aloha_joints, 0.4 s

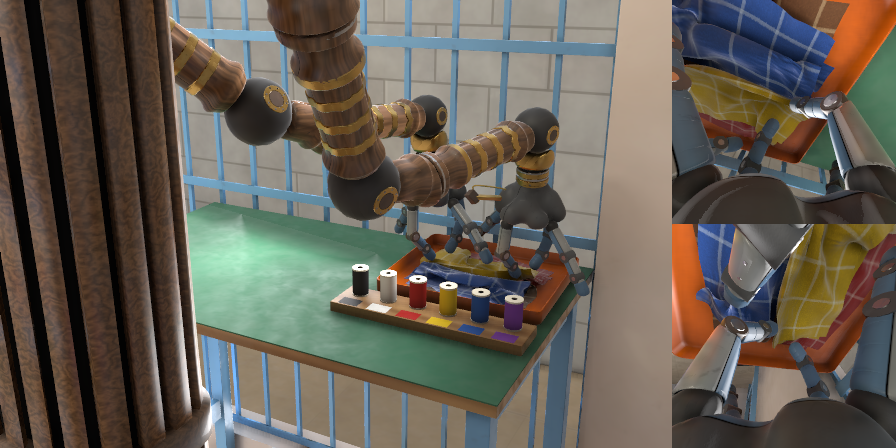R joints -19 28 41 77 -13 -92 6, 745 -316 29, 13 5 -99, 89 -45 9, 30, tips 0 -25 179, 140 0 163, 0 25 179, -143 0 160. L joints -46 45 45 50 -25 -81 -14, 746 -134 31, 5 -11 -99, -89 45 -9, 30, tips 0 25 179, 143 0 159, 0 -24 179, -142 0 161. Torso joints 517. Base. Camera -651 -734 618, 81 49 -33, 52 -86 -2
[-0.810, 0.792, 0.786, 0.864, -0.434, -1.421, -0.241, 0.15, 0.000, 0.025, 0.179, 0.143, 0.000, 0.159, 0.000, -0.024, 0.179, -0.142, 0.000, 0.161, -0.328, 0.486, 0.712, 1.340, -0.221, -1.606, 0.100, 0.16, 0.000, -0.025, 0.179, 0.140, 0.000, 0.163, 0.000, 0.025, 0.179, -0.143, 0.000, 0.160, 0.517, 0.000, 0.000, 0.000]

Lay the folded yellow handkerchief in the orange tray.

[-0.840, 0.765, 0.785, 0.929, -0.433, -1.460, -0.240, 0.15, 0.000, 0.025, 0.179, 0.146, 0.000, 0.157, 0.000, -0.026, 0.179, -0.146, 0.000, 0.158, -0.334, 0.474, 0.708, 1.366, -0.235, -1.636, 0.108, 0.16, 0.000, -0.025, 0.179, 0.145, 0.000, 0.158, 0.000, 0.025, 0.179, -0.146, 0.000, 0.157, 0.517, 0.000, 0.000, 0.000]
